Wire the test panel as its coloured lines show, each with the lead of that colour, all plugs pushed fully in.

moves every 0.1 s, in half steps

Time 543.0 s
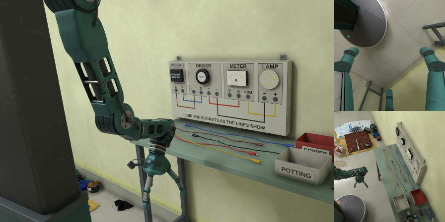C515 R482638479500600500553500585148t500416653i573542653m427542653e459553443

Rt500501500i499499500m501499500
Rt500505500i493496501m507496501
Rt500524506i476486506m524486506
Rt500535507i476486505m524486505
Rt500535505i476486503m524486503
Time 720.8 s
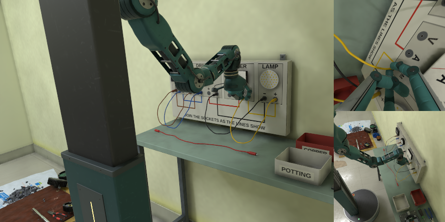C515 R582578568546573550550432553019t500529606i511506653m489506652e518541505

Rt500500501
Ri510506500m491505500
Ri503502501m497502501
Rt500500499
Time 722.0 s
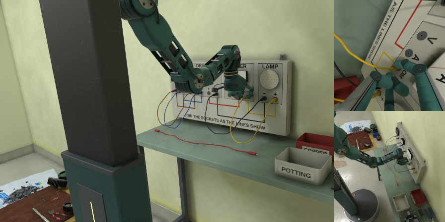C515 R581577567547572551549431553032t500529606i519511653m481511652e517542503

R440474459512488486500
R432480473513478485500
R426492493509466489500
R424502508504462493500
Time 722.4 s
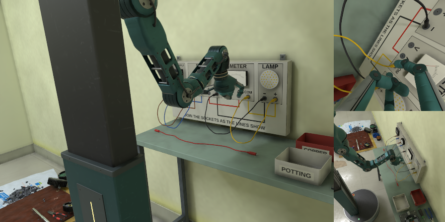C515 R568572561545563563535422553032t500529606i519511653m481511652e505551493

R423508523500460496500
R419512530499460497500
R414514534498458499500
R409516539497458501500
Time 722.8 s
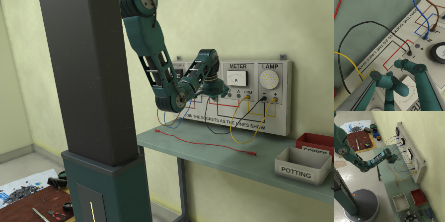C515 R550575567527563573517422560032t500529606i519511653m481511652e499553490

R409518543495460502500
R410522546494460503500
R412522551493460505500
R411522553491460504500
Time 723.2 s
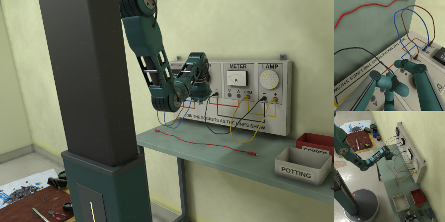C515 R531579577504566575500425566032t500529606i519511653m481511652e496553494

R408522554489460503500
R408524554489460503500
R407524555495460502500
R406526557499460502500
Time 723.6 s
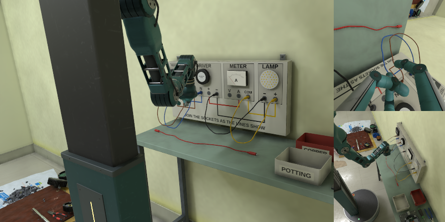C515 R511584588482571568481429568032t500529606i519511653m481511652e494550502

R404528556502460501500
R404528556502462501500
R406526557502462501500
R409524556502462501500
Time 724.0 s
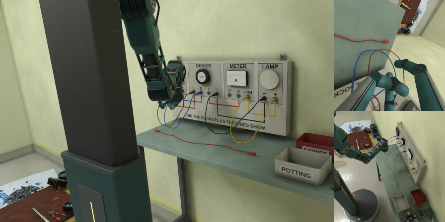C515 R491590600463570561464429560032t500529606i519511653m481511652e490546511

R422520548502468501500
R443516537500476500500
R470508520500488500500
R490502506
